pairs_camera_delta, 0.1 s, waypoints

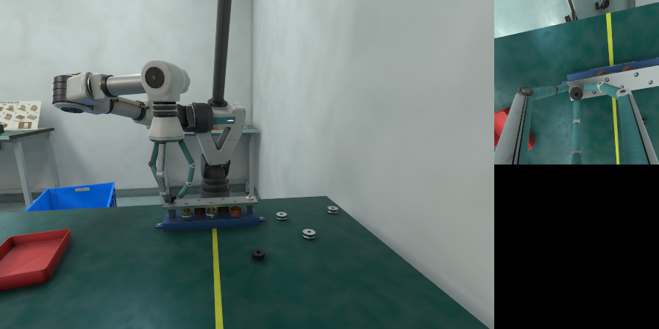R -198 80 699, 0 97 24, 84 13 -52, 35, tips 0 -24 199, 21 12 200, -21 12 200. Base. Camera 329, 0 -97 -24

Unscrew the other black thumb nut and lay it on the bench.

position x=+0 y=+0 z=+0 rotation rx=+0.1 ry=+49.1 rz=+11.9 grip=-1 thumb thumb_x=+0 thumb_y=+0 thumb_z=+0 index index_x=+0 index_y=+0 index_z=+0 middle middle_x=+0 middle_y=+0 middle_z=+0 | base forward=+0 left=+0 turn_left=+0.0
